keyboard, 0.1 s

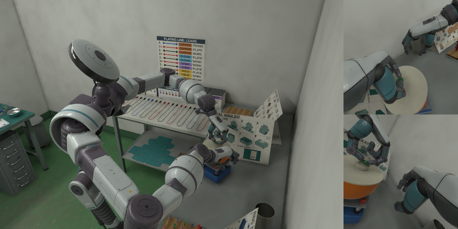R 273 904 998, 38 91 17, 84 -41 36, 44, tips 21 26 153, 34 90 155, 9 91 155. L 239 888 1165, -11 98 -16, -80 1 60, 6, tips 24 -39 134, 27 -73 136, 9 -56 78. Base. Camera 1127, -2 51 86, 100 3 0

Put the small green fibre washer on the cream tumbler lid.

L> f2 x6
